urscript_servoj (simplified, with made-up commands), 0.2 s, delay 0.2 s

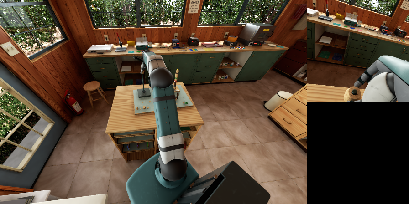R joints 23 39 63 35 37, 757 -261 270, 31 26 -91, 62 -78 0, 18, tips 14 23 124, 15 68 126, 7 45 63. Torso joints 649. Base. Camera 8 127 723, 58 -39 -71, -56 -83 0
servoj([0.4021, 0.6826, 1.0977, 0.6124, 0.6385])
rq_move(207)
set_thumb([0.014, 0.023, 0.124])
set_index([0.015, 0.068, 0.126])
set_middle([0.007, 0.045, 0.063])
set_torso([0.649])
set_base([0.000, 0.000, 0.0000])

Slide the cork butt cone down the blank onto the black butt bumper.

servoj([0.4009, 0.6652, 1.0660, 0.6603, 0.6395])
rq_move(190)
set_thumb([0.015, 0.020, 0.124])
set_index([0.015, 0.074, 0.126])
set_middle([0.007, 0.044, 0.071])
